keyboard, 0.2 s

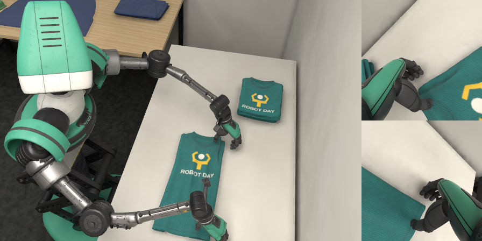R 99 1238 548, -29 96 6, 93 30 -21, 62, tips 15 8 124, 21 85 125, 4 85 125, -13 86 122, -28 88 110. L 188 1238 947, -30 95 6, -93 -30 21, 63, tips 15 -8 124, 21 -86 125, 4 -85 126, -13 -85 122, -28 -88 110. Base. Camera 1268, 0 75 66, 100 0 0

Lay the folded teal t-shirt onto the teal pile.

R> d4 r1 s1 l2 x1 L> d4 r1 s1 k1 l3 x1
